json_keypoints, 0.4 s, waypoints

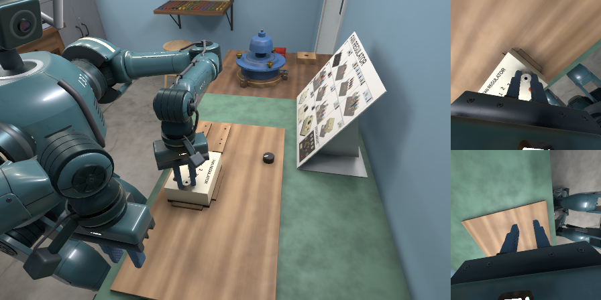R 351 -247 142, 0 0 -100, -100 2 0, 30. L 370 -21 82, -1 -1 -100, -88 -47 1, 20. Base. Camera 560 -424 548, -17 74 -65, 98 20 -3
{"right": {"points": [350.4, -247.9, 261.7, 375.7, -247.8, 141.8, 325.4, -246.8, 141.7]}, "left": {"points": [371.4, -19.3, 202.5, 352.6, -30.4, 82.7, 388.3, -11.4, 82.2]}, "base": [0.0, 0.0, 0.000]}

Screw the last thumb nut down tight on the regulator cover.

{"right": {"points": [351.1, -247.5, 261.1, 376.3, -247.0, 141.1, 325.9, -246.0, 141.1]}, "left": {"points": [372.7, -18.6, 202.5, 367.3, -47.8, 82.9, 377.6, 6.7, 82.0]}, "base": [-0.2, -0.1, 0.000]}
